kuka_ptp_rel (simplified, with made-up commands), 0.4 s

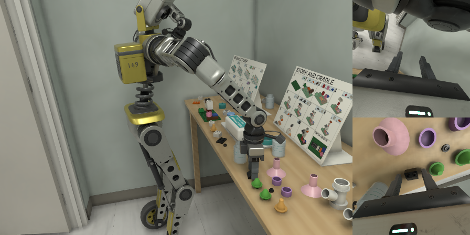R joints 39 98 -87 95 -86 42 19, 227 -554 23, 0 0 -100, -40 -91 0, 52. L joints 159 27 -136 138 -25 87 -116, 157 204 352, -49 38 -78, 9 92 39, 46. Torso joints 455. Base. Camera -239 -1232 552, 27 89 -36, 94 -32 -9

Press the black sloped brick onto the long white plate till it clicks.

R: PTP_REL {A1 -0.18, A2 -0.54, A3 -0.17, A4 -0.49, A5 -0.05, A6 -0.34, A7 0.03}
